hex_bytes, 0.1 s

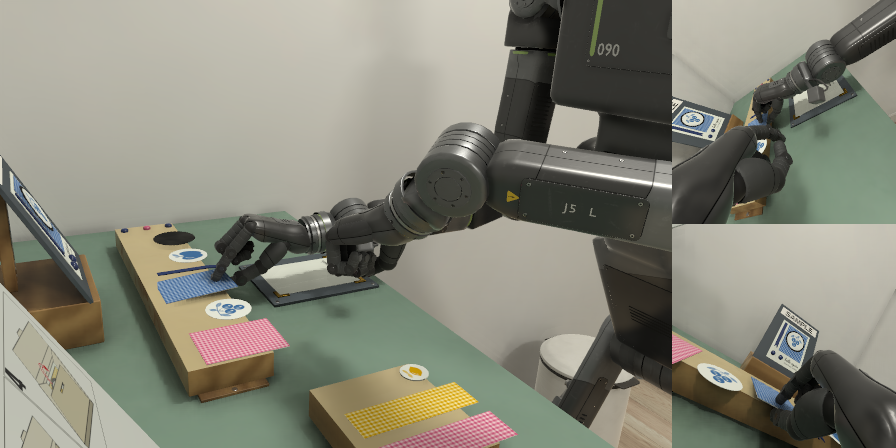R -148 357 799, -67 66 -35, -63 -75 -21, 0, tips 15 36 125, 16 56 126, 6 44 74, -10 40 66, -22 39 60. L 46 308 657, -8 99 9, 67 12 -73, 0, tips 33 -78 95, 29 -110 121, 5 -41 64, -10 -38 59, -22 -38 55. Base. Camera 402, 1 32 95, 100 -4 0

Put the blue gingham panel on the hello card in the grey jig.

800800800800800800FFF8008008008008008008008008008008007F380D8007F3800800800800800800FFF800800800800800800800800800800800800800800800800800800
